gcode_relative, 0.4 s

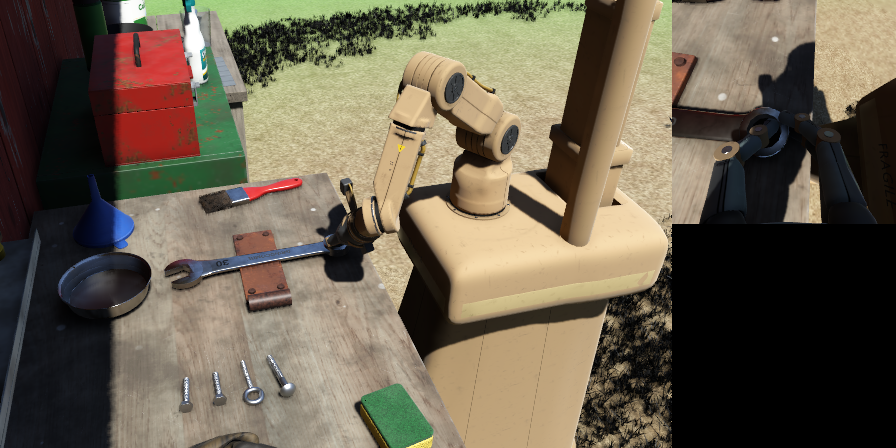R 313 -15 904, 4 -72 -69, -98 -15 10, 4, tips 0 -13 121, 10 1 121, -10 10 124. Camera 585 923 1612, -21 -79 -57, -97 26 0

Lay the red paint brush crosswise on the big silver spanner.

G91 G1 X0.7 Y-0.5 Z18.9 A0.0 B0.0 C0.0 S24.0
M100 (thumb) 0.0 -6.6 1.1
M100 (index) 0.0 12.7 1.4
M100 (middle) 0.0 7.1 0.1
